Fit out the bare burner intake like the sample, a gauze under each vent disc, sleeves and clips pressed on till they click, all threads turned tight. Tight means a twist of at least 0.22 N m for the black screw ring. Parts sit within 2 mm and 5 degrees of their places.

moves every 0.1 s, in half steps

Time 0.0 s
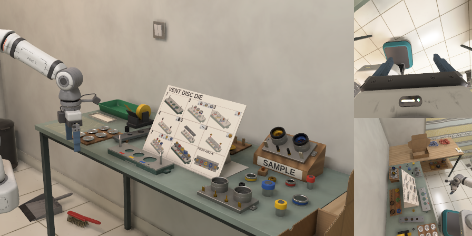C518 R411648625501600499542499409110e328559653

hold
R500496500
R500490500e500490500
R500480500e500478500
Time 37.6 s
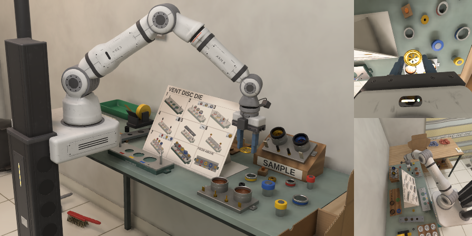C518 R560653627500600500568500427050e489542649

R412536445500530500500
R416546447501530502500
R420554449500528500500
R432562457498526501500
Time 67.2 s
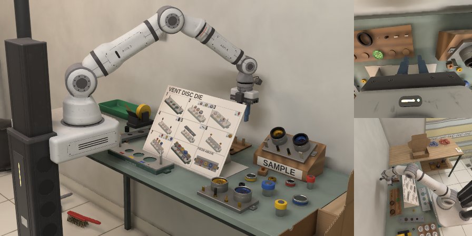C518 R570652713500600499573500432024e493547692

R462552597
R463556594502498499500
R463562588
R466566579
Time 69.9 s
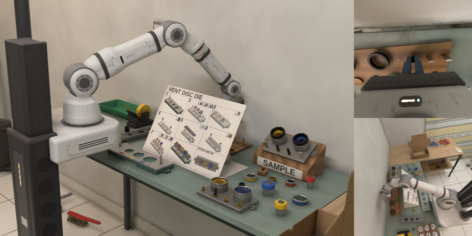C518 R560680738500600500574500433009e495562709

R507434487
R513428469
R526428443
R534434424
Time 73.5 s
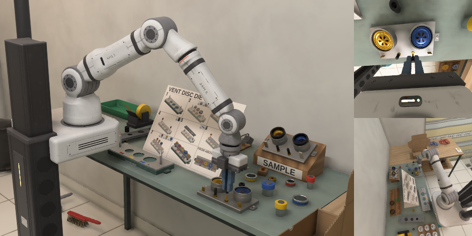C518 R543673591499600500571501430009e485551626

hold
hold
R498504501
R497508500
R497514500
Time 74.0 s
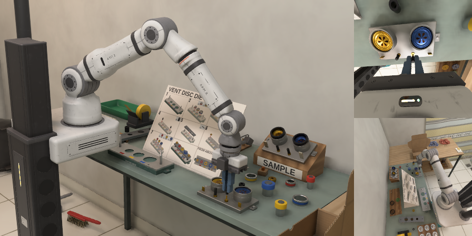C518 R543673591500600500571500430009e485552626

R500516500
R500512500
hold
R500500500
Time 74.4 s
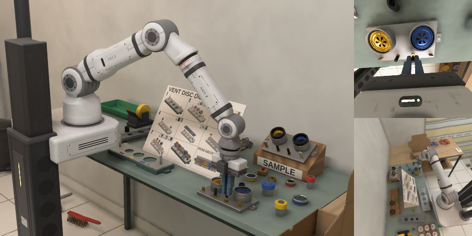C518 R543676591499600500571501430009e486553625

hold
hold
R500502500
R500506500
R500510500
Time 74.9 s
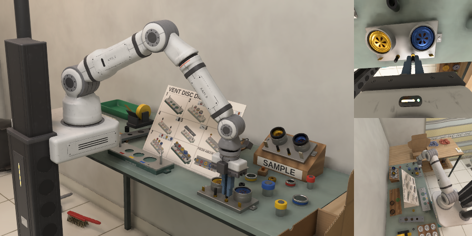C518 R543677591500600500571501430009e486554625

R500512500
R500510500
R500510500
R500512500
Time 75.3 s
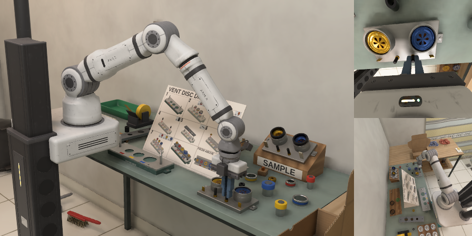C518 R543678591500600500571500430009e486555625

R500516500
R500520500
R500524500500500500500
R501528502
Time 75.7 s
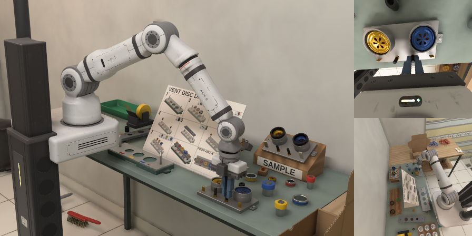C518 R543678591500600500571500430009e487555625

R502502499
hold
R502500499
hold
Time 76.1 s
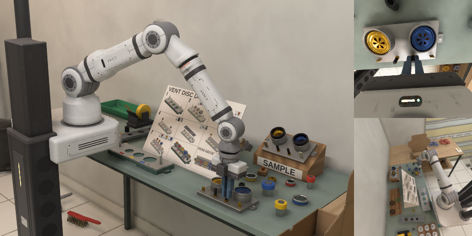C518 R543678591500600500571500430009e487555625

hold
hold
R502500499500500500511
R501500502
hold
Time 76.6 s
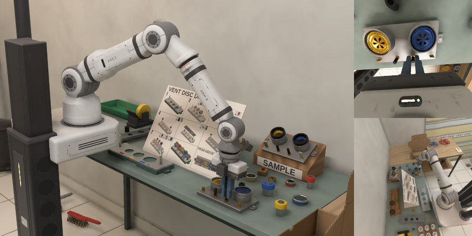C518 R543678591500600500571501430015e487555625

hold
hold
hold
R500480500
R501458502
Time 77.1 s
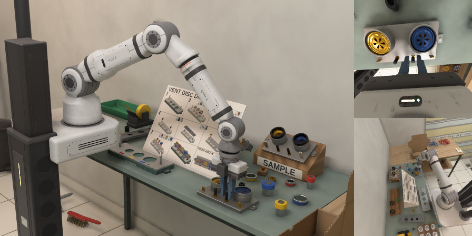C518 R543677591499600500571501430020e486554625

R513432516
R525420534500500500508
R541420554
R548428566500498500500
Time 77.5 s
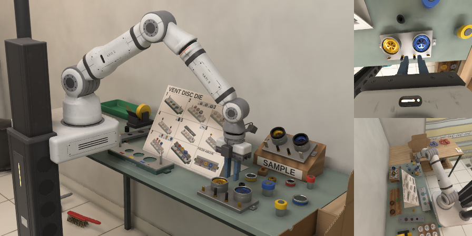C518 R547662597500600500571500429028e484546631

R555438574
R557442577
R558446579
R560448580500498500500
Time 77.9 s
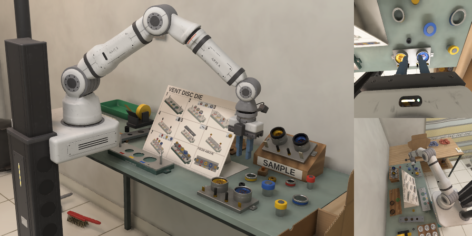C518 R559650613500600500572500430028e486542642

R559452583
R558456585
R558458585
R557460587
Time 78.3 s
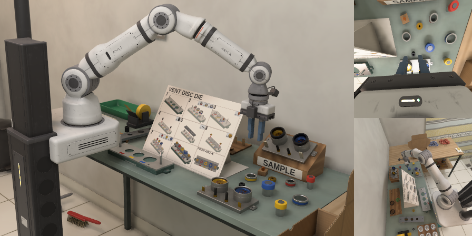C518 R571640630500600500572500431028e490543651

R556464591
R551472595500498500500
R543482599
R533492605
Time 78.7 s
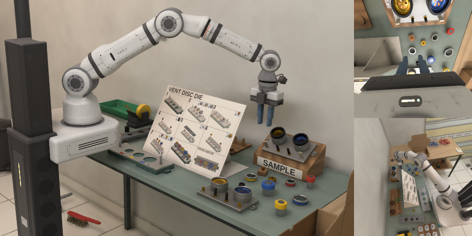C518 R582634650500600499573500431028e494547661

R515506608
R501516610
R488526607
R483532603500498500500
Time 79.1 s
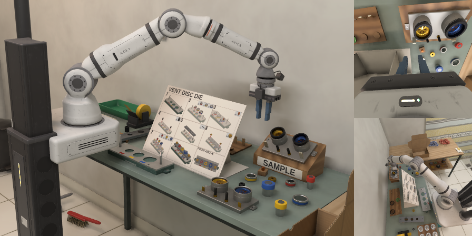C518 R583637673500600499573500431028e495548672

R477536603
R476540601
R473542601
R473544601
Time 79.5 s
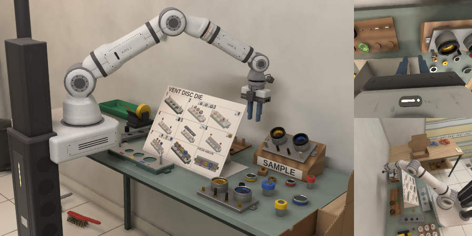C518 R578645694500600499573500432028e495548683

R474544598502498499500
R472548597
R473552594
R474556593
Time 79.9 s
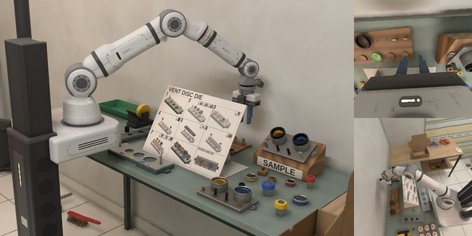C518 R572655714500600500574500433028e495551693

R476560586500498500500
R476564576
R484558554
R493546529
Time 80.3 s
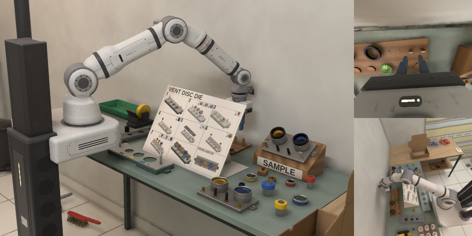C518 R568668730500600499574499433028e496559703

R496526508
R498510501
hold
hold
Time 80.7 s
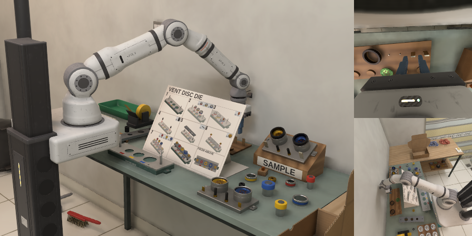C518 R568672731500600500574500433028e496561704

R499510498
R497522497
R497536497
R499542498
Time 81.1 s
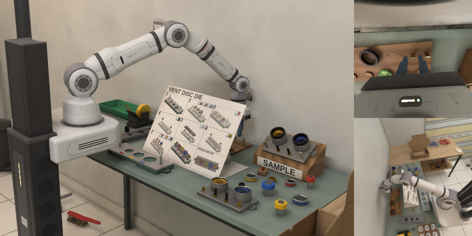C518 R568676731500600500574500433028e497563704

R500538500
R500526500
R500512500
hold
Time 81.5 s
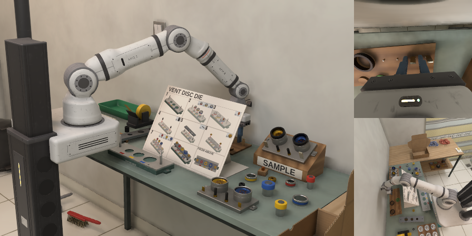C518 R568682730500600500574500433028e499567705

hold
R500498500500500500472
hold
hold
hold
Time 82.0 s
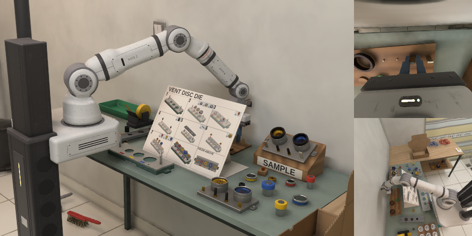C518 R568682731500600500574500433015e499567705

hold
hold
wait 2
R500480500
R500458497
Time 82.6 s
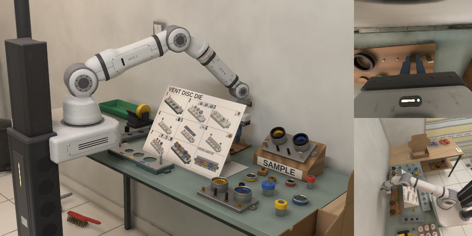C518 R568681731500600500574500433014e498566704

R506436488
R514430473
R525430449
R535436426
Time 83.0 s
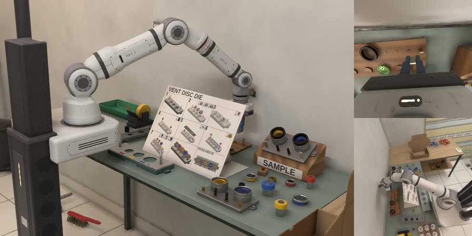C518 R570667725500600500574500433014e496558700

R539442415500502500500
R538444410
R537446409
R536446407
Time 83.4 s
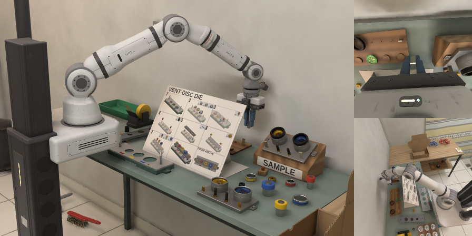C518 R578655707500600500574500433014e497555690

R534450406500502500500
R533452404
R529454402
R525454400
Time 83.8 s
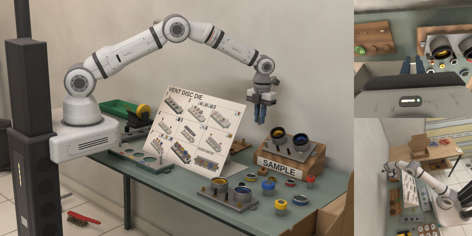C518 R585645687500600500573500432014e499554679

R519458400
R514464396
R503470392500502500500
R492476391
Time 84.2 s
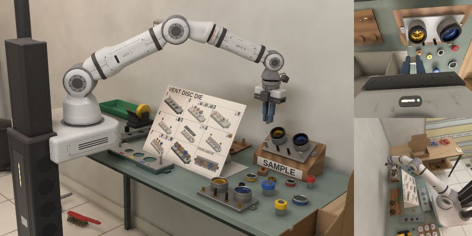C518 R588637666500600500573500432014e499553668

R474486395
R461498398
R448510403
R437518409
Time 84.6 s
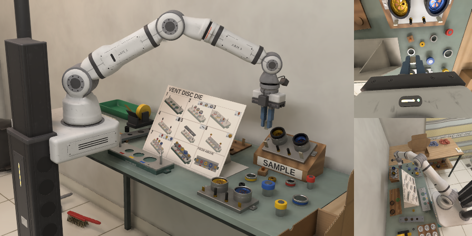C518 R581637644500600500573500431014e494548658

R428526420500502500500
R421532427
R417534436
R414536441
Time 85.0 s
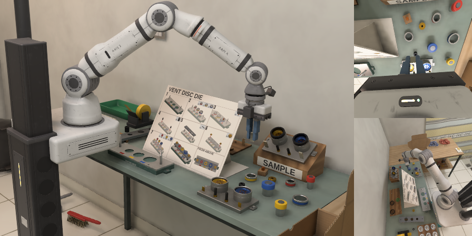C518 R565643629501600500572500431014e487540650

R409536447498502501500
R407540454
R405542458
R408546459
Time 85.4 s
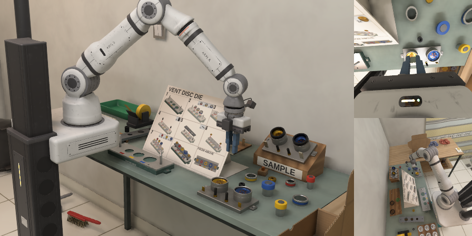C518 R546651619500600500572500430014e480534644

R411552459
R415558461500502500500
R425568468
R442574475
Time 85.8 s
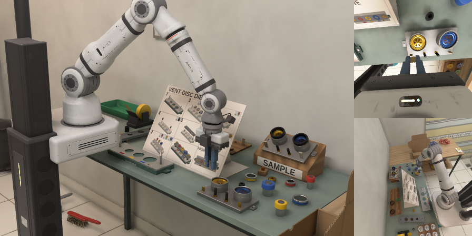C518 R529664611501600500571500429014e476533637

R466568486
R488554494
R499530498
hold
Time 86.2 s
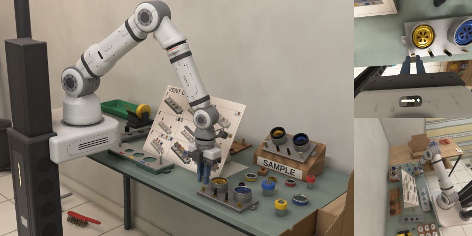C518 R524675609500600500571500430014e479539633

hold
hold
R501502502
R501506502
R501508502
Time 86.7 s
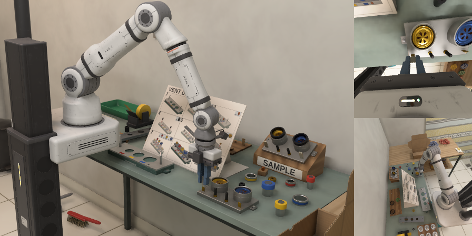C518 R524676609500600500571500429014e480540633

R501508502
R502506499
R503504497
R498502501
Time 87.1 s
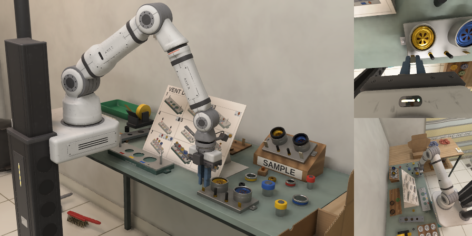C518 R525677609500600500571500430014e481541633

R494502505
R495504504
R500504500
R502504499
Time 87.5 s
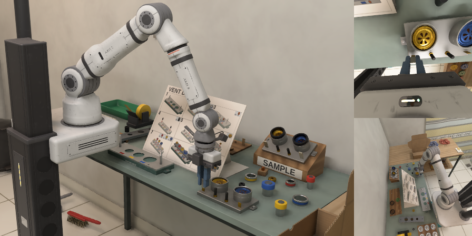C518 R524678609500600500571500430014e481541633

hold
hold
hold
R500502500
R500506500
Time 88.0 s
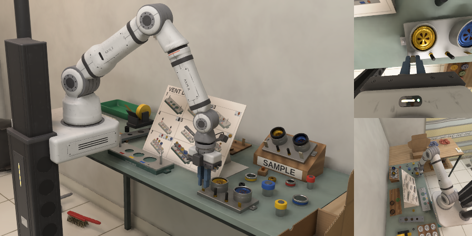C518 R525678609500600500571500429014e481541633

R500510500
R500510500
R500510500
R500508500
